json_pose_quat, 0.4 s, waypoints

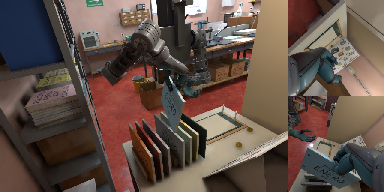R 504 -422 313, -15 -2 -99, 45 89 -9, 4, tips 15 38 124, 24 57 125, 6 57 125, -10 43 56. L 382 -146 193, 77 -18 61, -61 4 79, 39, tips 15 -20 124, 21 -74 126, 4 -74 125, -12 -75 122. Base. Camera 918 -785 569, -78 43 -45, 54 83 -12
{"right": {"position": [0.504, -0.422, 0.313], "rotation": [0.072, -0.233, -0.969, 0.028], "gripper": 0.004, "thumb": [0.015, 0.038, 0.124], "index": [0.024, 0.057, 0.125], "middle": [0.006, 0.057, 0.125], "ring": [-0.010, 0.043, 0.056]}, "left": {"position": [0.382, -0.146, 0.193], "rotation": [0.675, 0.360, 0.257, 0.591], "gripper": 0.039, "thumb": [0.015, -0.020, 0.124], "index": [0.021, -0.074, 0.126], "middle": [0.004, -0.074, 0.125], "ring": [-0.012, -0.075, 0.122]}, "base": [0.000, 0.000, 0.000]}

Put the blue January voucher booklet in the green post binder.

{"right": {"position": [0.512, -0.340, 0.320], "rotation": [0.152, -0.418, -0.891, 0.090], "gripper": 0.000, "thumb": [0.018, 0.065, 0.112], "index": [0.021, 0.044, 0.119], "middle": [0.005, 0.044, 0.118], "ring": [-0.010, 0.042, 0.056]}, "left": {"position": [0.382, -0.150, 0.195], "rotation": [0.667, 0.357, 0.262, 0.599]}}
